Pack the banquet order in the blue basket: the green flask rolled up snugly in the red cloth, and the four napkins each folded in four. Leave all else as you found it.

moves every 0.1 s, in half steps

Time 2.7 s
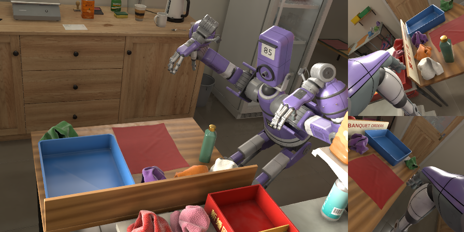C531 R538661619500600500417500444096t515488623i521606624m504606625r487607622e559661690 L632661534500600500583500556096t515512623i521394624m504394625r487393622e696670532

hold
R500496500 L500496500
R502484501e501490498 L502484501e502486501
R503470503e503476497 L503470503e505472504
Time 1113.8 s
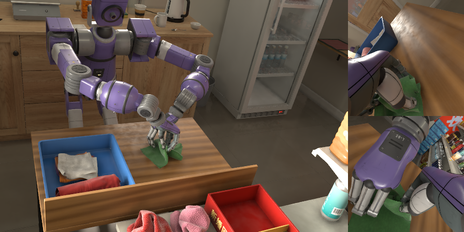C531 R528716547503600492593500537000t514535625i519550625m504550626r487547622e434660559 L521725564508597479593500537049t515485624i521421626m504421626r487421622e563668650

Lt500495500i500506500m500505500r500506500
Lt500496500i500506500m500505500r500506500
Lt500496500i500506500m500505500r500506500
Lt500496500i500506500m500505500r500506500
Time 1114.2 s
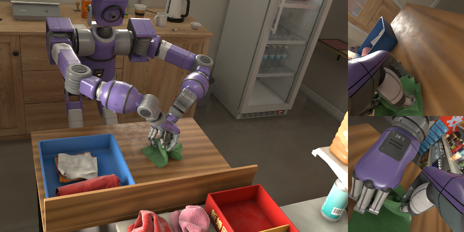C531 R528716547503600492593500537000t514535625i519550625m504550626r487547622e434660559 L521725564508597479593500537036t515480624i521429626m504428626r487429622e563668650

Lt500496500i500506500m500505500r500506500
Lt500496500i500506500m500505500r500506500
Lt500495500i500507500m500505500r500506500
Lt500495500i500507500m500505500r500506500
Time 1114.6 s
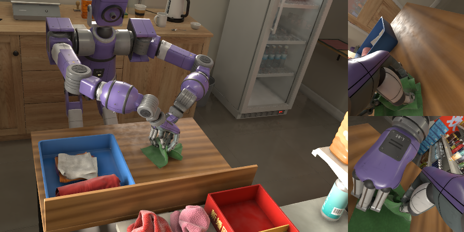C531 R528716547503600492593500537000t514535625i519550625m504550626r487547622e434660559 L521725564508597479593500537024t515475625i521437626m504435626r487436622e563668650

Lt500495500i500507500m500506500r500506500
Lt500495500i500507500m500506500r500506500
Lt500495500i500507500m500506500r500506499
Lt499495500i500507499m500506500r500506499
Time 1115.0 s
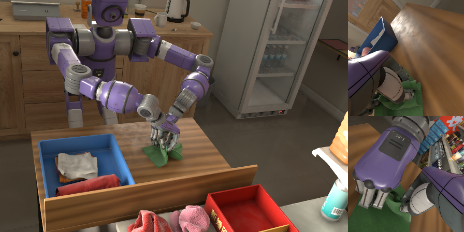C531 R528716547503600492593500537000t514535625i519550625m504550626r487547622e434660559 L521725564508597479593500537010t516469625i521445626m504442626r487444622e563668650

Lt499495500i500508498m500506500r500506500
Lt500494500m500506500r500505500
Lt500494500m500506500r500505500
Lt500493499m500506499
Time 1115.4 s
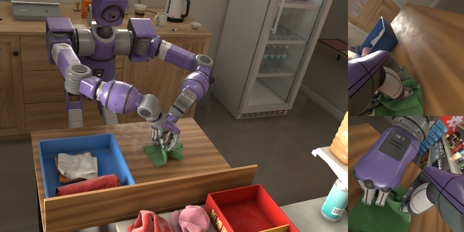C531 R528716547503600492593500537000t514535625i519550625m504550626r487547622e434660559 L521725564508597479593500537001t515465625i521450625m504449626r487451622e563668650

Li500502500m500503499
Lt501487496i499506498m500504498
Lt502480493i498511496m500506497
Lt503475490i498514494m501507496
hold
L502500501
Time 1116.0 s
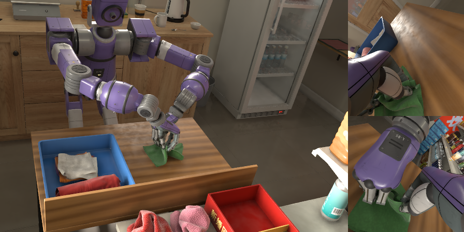C531 R528716547503600492593500537000t514535625i519550625m504550626r487547622e434660559 L521725564508597479593500537000t514463625i519449626m504450626r487452622e563668650

hold
hold
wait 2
L502500501
hold
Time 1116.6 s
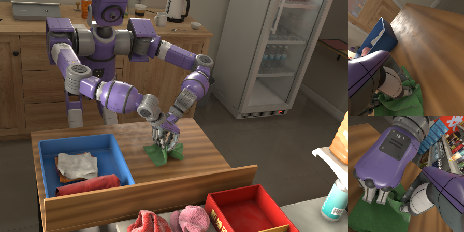C531 R528716547503600492593500537000t514535625i519550625m504550626r487547622e434660559 L521725564508597479593500537000t514463625i519449626m505450626r487452622e563668650

hold
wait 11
R501494498 L501492498
R500490497 L501484498
R501486496 L500478500
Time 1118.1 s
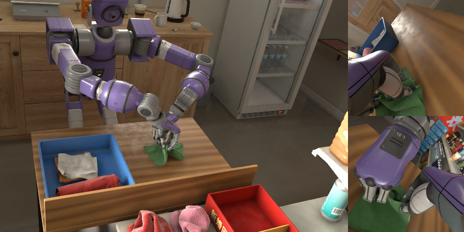C531 R528714547503600492593500537000t514535625i519550625m504550626r487547622e434659559 L521723564508597479593500537000t514463625i519449626m505450626r487452622e563667650

R501486496 L500476500
R503484497 L500474500503500500500
R503482497 L501474498
R502480494 L500472497502500501500
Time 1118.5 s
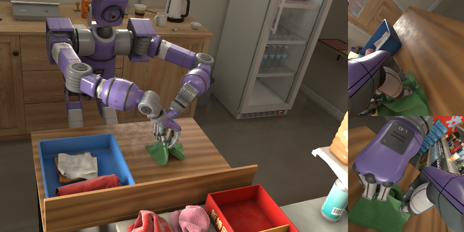C531 R528711546503600492593500537000t514535625i519550625m504550626r487547622e435658559 L521717564508598481593500537000t514463625i519449626m505450626r487452622e563665650

R502478494 L500468497502500501500e501482493
R502474494502500501500 L500466497
R500472494 L500464497504500501500
R501470493 L500460497
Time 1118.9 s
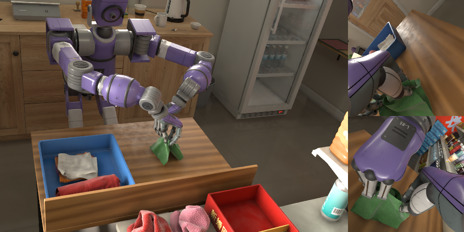C531 R529706545503600493593500538000t514535625i519550625m504550626r487547622e436655560 L521711564508598482593500537000t514463625i519449626m505450626r487452622e563662649

R501468493 L500458497
R501468493502500501500 L500460497502500501500
R499468492 L500462497503500503500
R501468493 L500462494
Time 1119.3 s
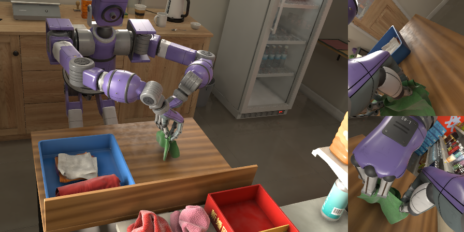C531 R529699544502600494593500537000t514535625i519551625m504550626r487547622e437652560 L521702563506599484593500537000t514463625i519449626m505450626r487451622e563660647

R501468493 L500460494503500500500
R501470493503500500500 L498462496503500500500
R498470493e506478505 L498462496503500503500
R498470493 L498462496503500503500
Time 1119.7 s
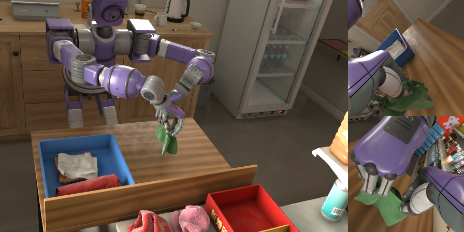C531 R529692543502600495593500537000t514535625i519551625m504550626r487547622e439649561 L521694562505599486593500537000t514463625i519449626m505450626r487451622e563657645

R498470493 L498464496
R498482496 L498478499
hold
hold
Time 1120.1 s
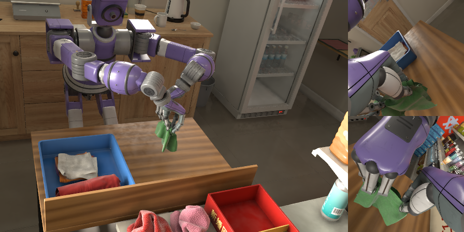C531 R528689542502600495593500537000t514536625i519551626m504550626r487547622e439646562 L521690562505599487593500537000t514463625i519449626m505450626r487451622e562656643

hold
hold
hold
hold
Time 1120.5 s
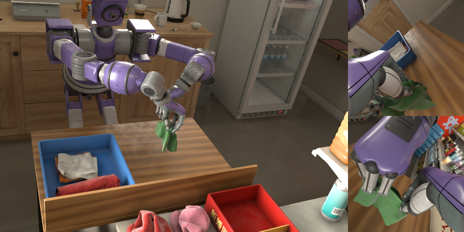C531 R528689542502600495593500537000t514536625i519551626m504550626r487547622e439646562 L521690562505599487593500537000t514463625i519449626m505450626r487451622e562656643

hold
hold
hold
hold
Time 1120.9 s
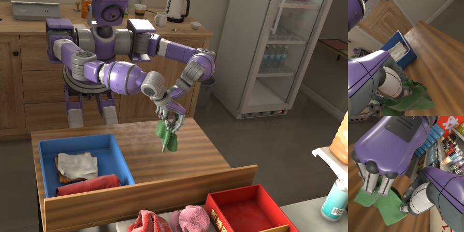C531 R528689542502600495593500537000t514536625i519551626m504550626r487547622e439646562 L521690562505599487593500537000t514463625i519449626m505450626r487451622e562656643

hold
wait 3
R482502484 L482502487
R465504470502500501500 L465506473e489496464
R455506461 L452510464503500500500e486496458
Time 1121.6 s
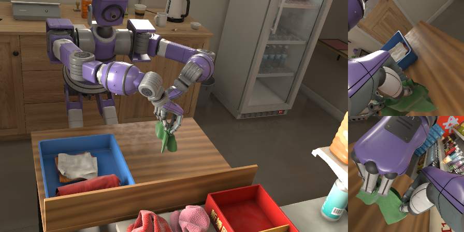C531 R525689539502600495593500537000t514536625i519551626m504550626r487547622e437647561 L518691559505599487593500537000t514463625i519449626m505450626r487451622e561655640

R455506461 L454510465
R455504463 L455510466
R454506465502500501500 L454510468
R452506467 L451510468
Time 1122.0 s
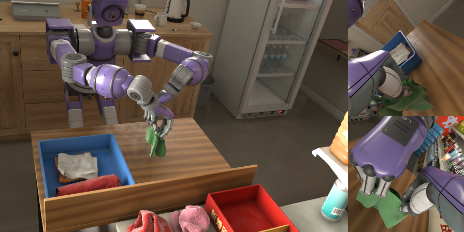C531 R516690532502600496593500537000t514536625i519551626m504550626r487547622e430648557 L508693552505599488593500537000t514463625i519449626m505450626r487451622e557655631

R452506467 L451510468
R451506468 L452508469
R450506470502500501500e464500487 L451508471e477496462
R450506472 L451510474e478494465
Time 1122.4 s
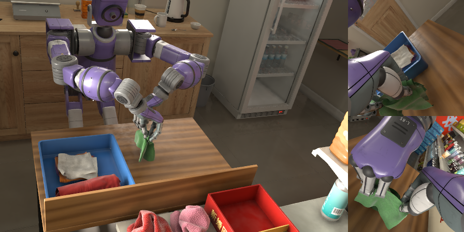C531 R506691526501600497593500537000t514536625i519551626m504550626r487547622e423649554 L498694546505599488593500537000t514463625i519449626m505450626r487451622e553656622

R451504474 L452510476502500501500
R450506475 L449508477
R449508477 L447508478
R447506478 L446508480
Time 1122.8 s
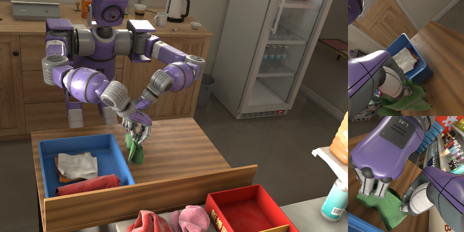C531 R496692521501600497593500537000t514536625i519551626m504550626r487547622e415650552 L488696541505599489593500537000t514463625i519449626m505450626r487451622e547656615

R446506480 L447508478
R446508480498500499500 L447508478
R447510478e457502495 L446508480e468496467
R447508478 L449508480e468492470
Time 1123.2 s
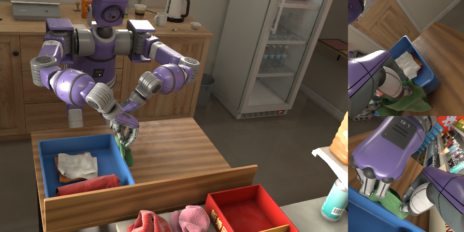C531 R485694517502600497593500537000t514536625i519551626m504550626r487547622e405651550 L477698537505599489593500537000t514463625i519449626m505450626r487452622e541656608

R452506479497500500500 L450508481
R453508481 L452510482
R455510482 L452510482
R455508482498500499500 L456510483
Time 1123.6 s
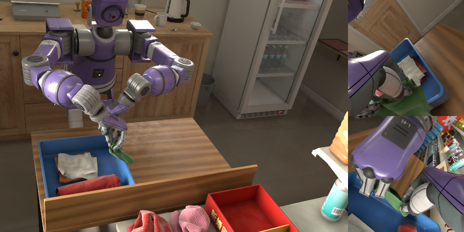C531 R477695513502600495593500537000t514536625i519551626m504550626r487547622e398652550 L469699533505599489593500537000t514463625i519449626m505450626r487452622e534656602

R458508482 L456510483
R461510484498498499500 L459510483
R463512484498500499500 L462510486
R463512484497500497500 L464510487
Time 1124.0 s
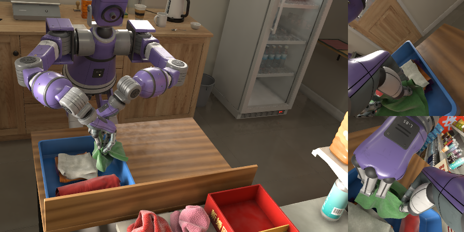C531 R467697509503600494593500538000t514536625i519551626m504550626r487547622e392654550 L459701529505599489593500537000t514463625i519449626m505450626r487452622e527657598

R465512485 L465510485500498497500
R466512487498500499500e475500505 L466510487
R469514487500500497500 L468510488500500497500
R469512487 L471510488500500497500e471496488
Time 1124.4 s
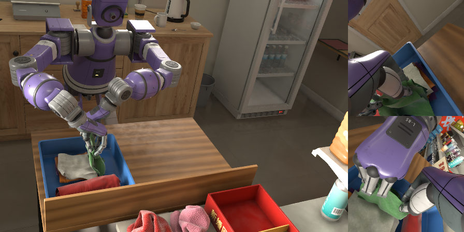C531 R460700506505600493593498537000t514536625i519551626m504550626r487547622e387655551 L453703527506599489593498538000t514463625i519449626m505450626r487451622e521657594

R471514488500500497500 L469510489e469496487
R471514488501500496500 L469510489501500496500e468496488
R472516489501500496500 L474514491e466500484
R475514489501500496500 L475512489501500496500
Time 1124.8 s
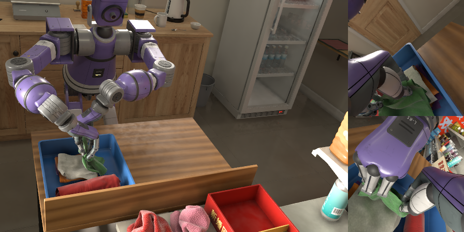C531 R454703504507600494593496537000t514536625i519551626m504550626r487547622e384657551 L447705524509599490593495538000t514463625i519449626m505450626r487451622e514657592

R477514490501500496500 L478512492501500496500
R479516490502500494500 L478512492502500494500
R479518490502500494500 L480514493502500494500
R481520491502500494500 L481514494502500494500
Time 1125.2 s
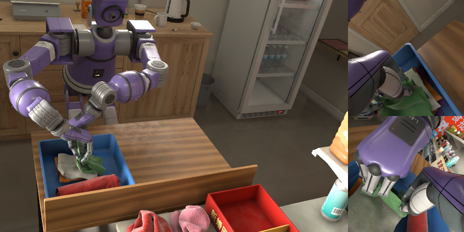C531 R450706502511599495592491537000t514536625i519551626m504550626r487547622e382660552 L442708522512599492592492537000t514463625i519449626m505450626r487451622e507657589

R481520491501500496500 L484514494501500496500
R484520494501500496500 L484514494501500496500r501502499
R487520494501500496500 L485514495501500496500
R487520494501500496500 L485514495501500496500
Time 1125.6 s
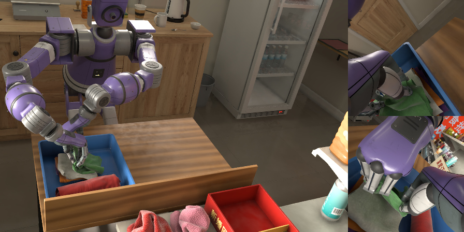C531 R447710501515599496592488537000t514536625i519551626m504550626r487547622e380663552 L439711521515599493592488537000t514463625i519449626m505450626r487451622e501658588

R487518494 L485514495501500496500
R490518494501500498500 L487514497
R490518494 L490516496
R491516495 L491516495
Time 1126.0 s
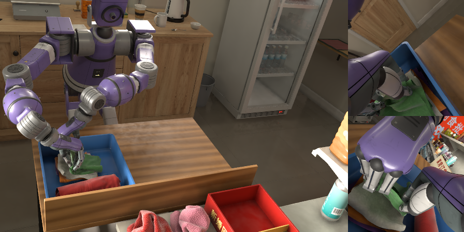C531 R444714500516599497592486537000t515536625i519551626m504550626r487547622e381665553 L437714520517598494592486537000t514463625i519449626m505450626r487451622e497659588

R493514496 L490514496
R496510499
hold
hold
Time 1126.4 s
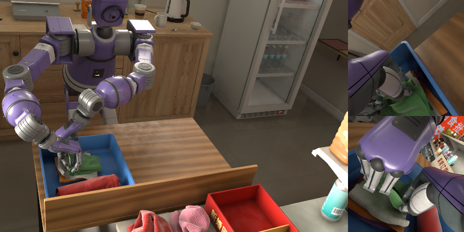C531 R443716500516599497592486537000t515536625i519551626m504550626r487547622e381666553 L436716520517598494592486537000t514463625i519449626m505450626r487451622e495660587

hold
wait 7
R504490501 L504490501499500502500
R509480502499500502500 L507480504
R511474502497500503500 L512474505497500503500
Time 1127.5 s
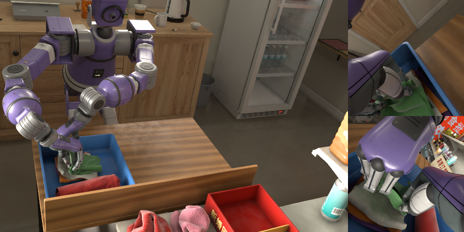C531 R444713500515599497592487537000t515536625i519551626m504550626r487547622e381665553 L437713520517598494592487537000t514463625i519449626m505450626r487451622e497660588

R513474503497500503500 L510474506
R515474505497500503500 L512472505499500504500
R516474506499500504500e503476497 L512472505
R516472506499500504500e505478497 L516472506499500504500e526480504
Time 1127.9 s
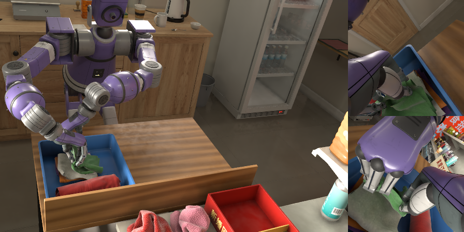C531 R447708501513599496592490537000t515536625i519551626m504550626r487547622e381661552 L439708521514599493592490537000t514463625i519449626m505450626r487451622e501658588

R518470507499498504500e505482497 L516470509e528480508
R519470509497500503500e507484498 L519468509497500503500e533484505
R522470508497500503500e504482498 L519468509499500504500
R523468507499500504500 L522468508498500506500
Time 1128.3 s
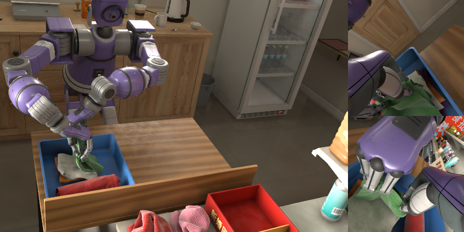C531 R451701503510599494593493537000t515536625i519551626m504550626r487547622e381658552 L443701523511599491593493537000t514463625i519449626m505450626r487451622e507654589

R525468508499500504500 L523468510
R526466509498500506500 L525464511497500503500
R525464511 L525464511499500504500
R525464511499500504500 L526464512499500504500
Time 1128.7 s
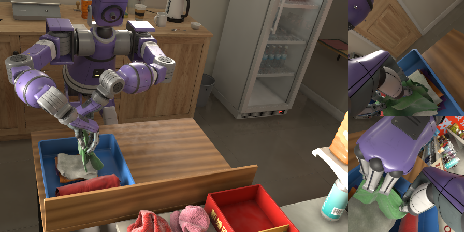C531 R456694505507600494593496537000t515536625i519551626m504550626r487547622e384654551 L448694525508599490593496537000t514463625i519449626m505450626r487451622e514652592

R528464511499500504500 L529464512499500504500
R532466512496500505500 L531462513499500504500
R534466513497500503500 L534464513499498504500e535482517
R537466516 L537466516e537480521
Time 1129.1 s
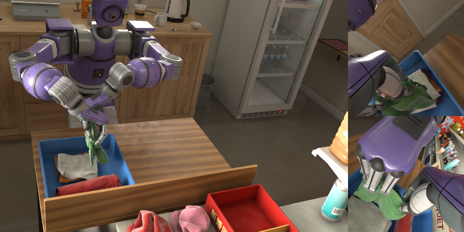C531 R462687507504600492593499537000t515536625i519551626m504550626r487547622e388650551 L454687527505599489593499538000t514463625i519449626m505450626r487451622e521650595

R541466517499500502500 L540466518499500502500
R548466521 L547464522
R553468525 L551468526
R556470527 L556470527
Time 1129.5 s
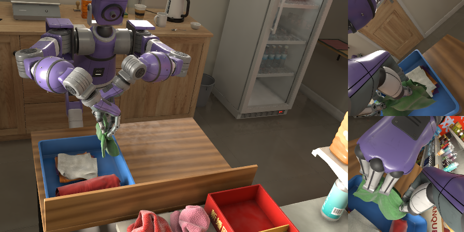C531 R472680512503600492593500537000t515536625i519551626m504550626r487547622e394645551 L464680532504599488593500537000t514463625i519449626m505450626r487451622e529647600

R557478529 L559476530
R559490530 L560488531e546494535
R562496530e540488500 L560496531
R563502531 L563502534
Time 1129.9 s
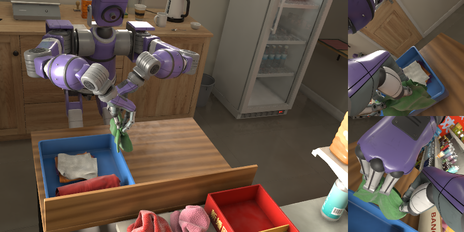C531 R484678518503600492593500537000t515536625i519551626m504550626r487547622e401644551 L477678538505599488593500537000t514463625i519449626m505450626r487451622e539646607

R565500532 L563500534
R563506534 L564504537
R562506532 L563504534
R562508532 L563506534
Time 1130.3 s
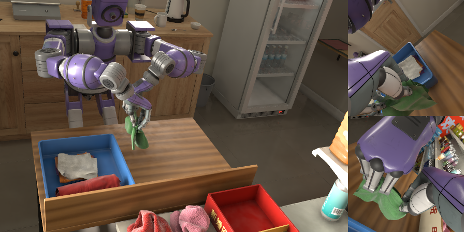C531 R498679525503600492593500537000t515536625i519551626m504550626r487547622e410643552 L490679545504599488593500537000t514463625i519449626m505450626r487451622e548649616

R560508531e549496508 L559506533e533502544
R560512531e546496511 L559510533
R560516531e548498512 L559516533
R559522530500500500500 L559522533
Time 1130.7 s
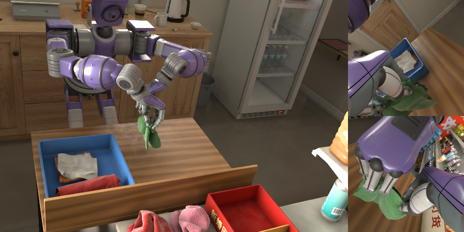C531 R510681532503600492593500537000t515536625i519551626m504550626r487547622e420643554 L502681552505599488593500537000t514463625i519449626m505450626r487451622e555650626

R557526529 L558524531
R553530527 L554526529
R551526526 L553524527
R550524525 L549524526
